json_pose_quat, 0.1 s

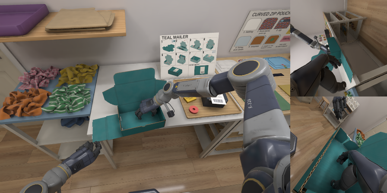R 526 -67 838, 14 3 -99, -7 100 2, 59, tips 14 9 124, 23 83 125, 6 83 125, -10 41 65, -21 40 59. L 363 218 883, 85 12 -51, -13 99 0, 52, tips 15 -13 124, 24 -80 125, 6 -80 125, -10 -40 66, -21 -39 60. Base. Head -7 49. Camera 104 -9 1488, 66 -8 -75, -12 -99 0
{"right": {"position": [0.526, -0.067, 0.838], "rotation": [0.070, -0.032, 0.997, 0.012], "gripper": 0.059, "thumb": [0.014, 0.009, 0.124], "index": [0.023, 0.083, 0.125], "middle": [0.006, 0.083, 0.125], "ring": [-0.010, 0.041, 0.065], "little": [-0.021, 0.040, 0.059]}, "left": {"position": [0.363, 0.218, 0.883], "rotation": [0.492, -0.059, 0.868, 0.033], "gripper": 0.052, "thumb": [0.015, -0.013, 0.124], "index": [0.024, -0.080, 0.125], "middle": [0.006, -0.080, 0.125], "ring": [-0.010, -0.040, 0.066], "little": [-0.021, -0.039, 0.060]}, "base": [0.000, 0.000, 0.000], "head": [-0.120, 0.849]}

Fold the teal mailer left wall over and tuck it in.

{"right": {"position": [0.525, -0.069, 0.823], "rotation": [0.069, -0.037, 0.997, 0.015], "gripper": 0.058, "thumb": [0.015, 0.011, 0.125], "index": [0.024, 0.083, 0.126]}, "left": {"position": [0.362, 0.232, 0.839], "rotation": [0.512, -0.056, 0.856, 0.037], "index": [0.024, -0.081, 0.125]}, "head": [-0.117, 0.848]}
